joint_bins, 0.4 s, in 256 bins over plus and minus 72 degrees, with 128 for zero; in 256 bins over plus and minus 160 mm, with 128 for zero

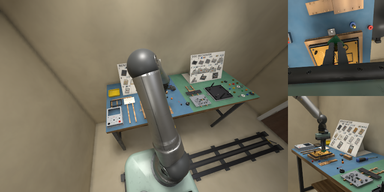R joints -23 35 -48 119 39 43 46, 462 -117 97, 0 0 -100, -100 10 0, 7. Torso joints 518. Base. Head -14 48. Camera 9 131 727, 64 -16 -75, -24 -97 0

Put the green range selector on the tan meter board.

102 128 119 140 139 124 181 0 128 128 128 128 128 128
